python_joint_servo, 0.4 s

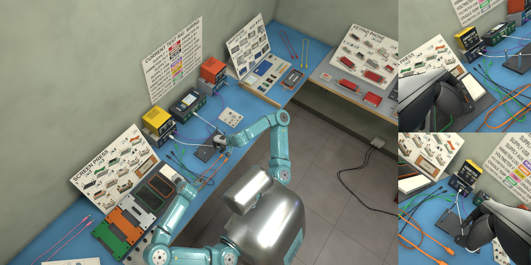R joints 139 58 -86 133 -96 90 -97, 496 -198 135, 0 9 -100, 100 -10 -1, 11, tips 15 28 124, 15 65 125, 6 44 75. L joints 144 42 -94 124 -95 72 -95, 521 82 141, -2 -21 -98, -99 11 0, 11, tips 14 -28 124, 15 -66 125, 6 -44 74. Torso joints 87. Base. Camera 121 436 1474, 33 -41 -85, -79 -62 -1
right.servo_j([2.430, 1.016, -1.497, 2.330, -1.670, 1.574, -1.700])
right.gripper.move(0.011)
right.move_thumb(0.015, 0.028, 0.124)
right.move_index(0.015, 0.065, 0.125)
right.move_middle(0.006, 0.044, 0.075)
left.servo_j([2.509, 0.729, -1.648, 2.167, -1.660, 1.264, -1.659])
left.gripper.move(0.011)
left.move_thumb(0.014, -0.028, 0.124)
left.move_index(0.015, -0.066, 0.125)
left.move_middle(0.006, -0.044, 0.074)
torso.move(0.087)
base.move(0.000, 0.000, 0.000)

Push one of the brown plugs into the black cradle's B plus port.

right.servo_j([2.430, 1.018, -1.497, 2.330, -1.670, 1.573, -1.702])
right.move_index(0.014, 0.065, 0.126)
left.servo_j([2.510, 0.726, -1.648, 2.166, -1.660, 1.265, -1.658])
left.move_index(0.015, -0.065, 0.125)
left.move_middle(0.006, -0.043, 0.074)
base.move(0.000, 0.021, -0.004)
